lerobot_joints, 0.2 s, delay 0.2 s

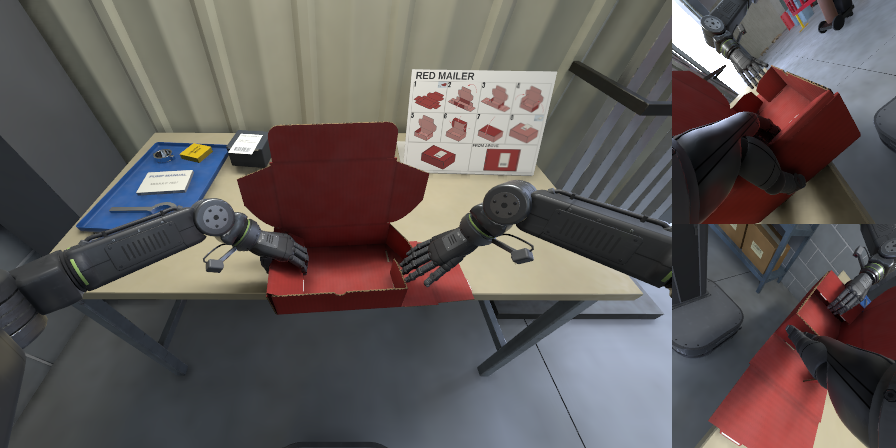R joints 72 61 -85 104 99 -66 -57, 454 -229 835, 3 -21 -98, -7 98 -21, 24, tips 46 88 62, 22 120 82, 3 129 86, -15 121 82, -33 103 72. L joints 60 49 -77 98 104 -53 -54, 473 110 813, 1 -11 -99, -2 99 -11, 50, tips 14 -12 105, 17 -78 104, 3 -72 105, -12 -77 102, -23 -77 91. Torso joints 667. Base. Head 0 47. Camera 132 0 1337, 68 0 -73, 0 -100 0
{"right_j1.pos": 71.9, "right_j2.pos": 60.5, "right_j3.pos": -84.6, "right_j4.pos": 103.5, "right_j5.pos": 99.4, "right_j6.pos": -66.4, "right_j7.pos": -56.8, "right_grip.pos": 30, "right_thumb_x.pos": 46.5, "right_thumb_y.pos": 87.6, "right_thumb_z.pos": 62.3, "right_index_x.pos": 22.3, "right_index_y.pos": 120.5, "right_index_z.pos": 81.7, "right_middle_x.pos": 3.4, "right_middle_y.pos": 128.7, "right_middle_z.pos": 85.6, "right_ring_x.pos": -15.2, "right_ring_y.pos": 121.3, "right_ring_z.pos": 81.9, "right_little_x.pos": -33.0, "right_little_y.pos": 102.6, "right_little_z.pos": 72.0, "left_j1.pos": 60.4, "left_j2.pos": 48.8, "left_j3.pos": -76.7, "left_j4.pos": 97.9, "left_j5.pos": 103.5, "left_j6.pos": -52.9, "left_j7.pos": -54.5, "left_grip.pos": 63, "left_thumb_x.pos": 14.0, "left_thumb_y.pos": -12.1, "left_thumb_z.pos": 105.0, "left_index_x.pos": 16.6, "left_index_y.pos": -78.3, "left_index_z.pos": 104.4, "left_middle_x.pos": 2.8, "left_middle_y.pos": -71.9, "left_middle_z.pos": 105.1, "left_ring_x.pos": -11.6, "left_ring_y.pos": -76.9, "left_ring_z.pos": 101.9, "left_little_x.pos": -23.3, "left_little_y.pos": -77.1, "left_little_z.pos": 90.9, "t1.pos": 667.1, "forward.pos": 0.0, "left.pos": 0.0, "turn_left.pos": 0.0, "pan.pos": 0.1, "tilt.pos": 47.1}

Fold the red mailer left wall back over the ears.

{"right_j1.pos": 73.8, "right_j2.pos": 54.1, "right_j3.pos": -86.0, "right_j4.pos": 107.0, "right_j5.pos": 95.5, "right_j6.pos": -69.3, "right_j7.pos": -43.3, "right_grip.pos": 30, "right_thumb_x.pos": 45.7, "right_thumb_y.pos": 87.7, "right_thumb_z.pos": 62.2, "right_index_x.pos": 23.0, "right_index_y.pos": 120.4, "right_index_z.pos": 80.9, "right_middle_x.pos": 3.3, "right_middle_y.pos": 129.0, "right_middle_z.pos": 85.3, "right_ring_x.pos": -14.5, "right_ring_y.pos": 120.8, "right_ring_z.pos": 82.5, "right_little_x.pos": -33.2, "right_little_y.pos": 102.5, "right_little_z.pos": 72.7, "left_j1.pos": 60.3, "left_j2.pos": 48.4, "left_j3.pos": -77.1, "left_j4.pos": 97.3, "left_j5.pos": 103.6, "left_j6.pos": -53.4, "left_j7.pos": -54.8, "left_grip.pos": 44, "left_thumb_x.pos": 13.1, "left_thumb_y.pos": -43.1, "left_thumb_z.pos": 97.0, "left_index_x.pos": 17.3, "left_index_y.pos": -51.0, "left_index_z.pos": 102.4, "left_middle_x.pos": 3.7, "left_middle_y.pos": -63.1, "left_middle_z.pos": 104.1, "left_ring_x.pos": -11.1, "left_ring_y.pos": -70.4, "left_ring_z.pos": 102.0, "left_little_x.pos": -21.7, "left_little_y.pos": -73.7, "left_little_z.pos": 91.8, "t1.pos": 666.4, "forward.pos": 0.0, "left.pos": 0.0, "turn_left.pos": 0.0, "pan.pos": 0.0, "tilt.pos": 47.1}
